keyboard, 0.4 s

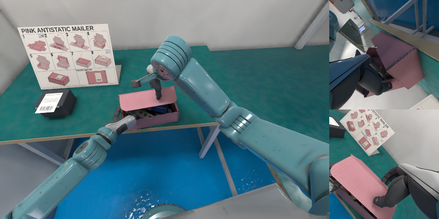R -32 361 375, -1 100 3, -29 -3 96, 50, tips 15 14 124, 21 79 126, 4 80 125. L -161 445 364, -23 11 97, -97 0 -23, 1, tips 14 -28 124, 20 -44 123, 4 -44 124. Base. Head -14 52. Camera 546, 0 78 62, 100 0 0

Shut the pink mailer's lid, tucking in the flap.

R> f6 s1 i6 j1 x2 thumb 0 2 0 index 0 -1 0 middle 0 -1 0 L> d9 r1 s51 z19 thumb 1 9 0 index 0 -17 3 middle 0 -16 1
